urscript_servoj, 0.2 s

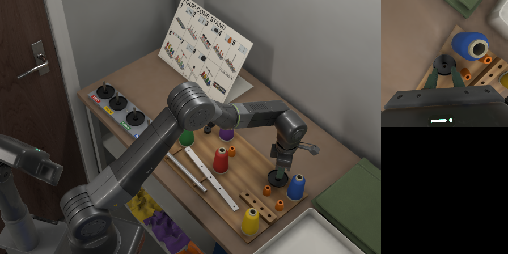R joints 46 57 56 0 67 40, 468 -508 64, 0 1 -100, -100 -8 0, 33. Torso joints 418. Base. Camera -595 -490 1469, 63 18 -76, 28 -96 1
servoj([0.7958, 0.9933, 0.9720, 0.0081, 1.1765, 0.6943])
rq_move(179)
set_torso([0.418])
set_base([0.000, 0.000, 0.0000])

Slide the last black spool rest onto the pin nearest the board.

servoj([0.7945, 0.9941, 0.9850, 0.0039, 1.1567, 0.6972])
